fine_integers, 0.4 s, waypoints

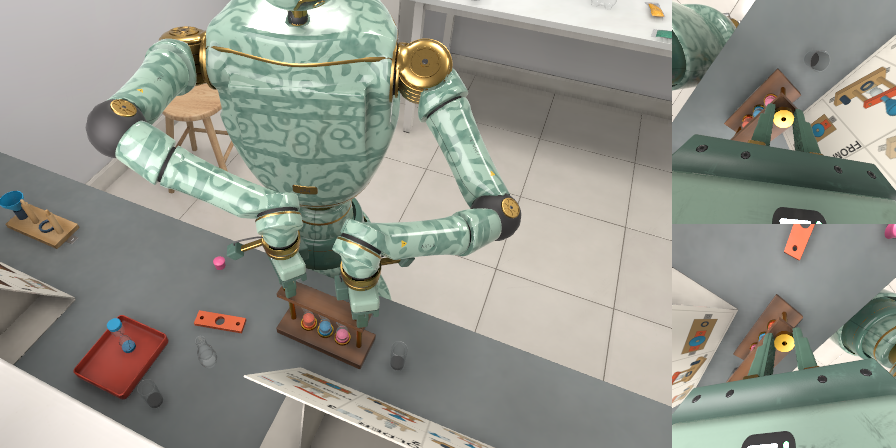R 425 16 148, 1 -1 -100, -83 -56 0, 26. L 470 170 147, 1 1 -100, 96 28 1, 26. Base. Camera 989 221 1002, -65 -12 -75, -15 99 -2
42487,1647,14813,27705,-14640,196,2572,46952,16960,14715,-18822,-25120,-255,2574,0,0,0

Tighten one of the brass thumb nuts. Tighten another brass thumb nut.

42677,1776,14902,27711,-14748,167,5176,46819,16837,14778,-18928,-25036,-248,5174,-10,2,2
